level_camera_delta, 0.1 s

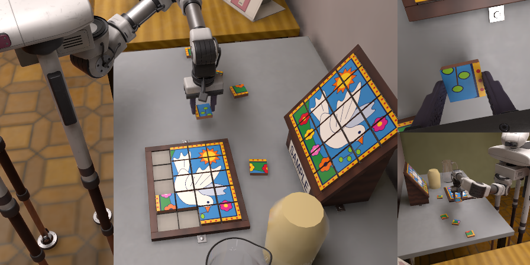R 9 890 937, -1 100 5, -98 0 -20, 50. Base. Camera 960, 0 73 68, 100 1 0

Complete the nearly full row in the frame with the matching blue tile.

R493500436500468498496 B500500500
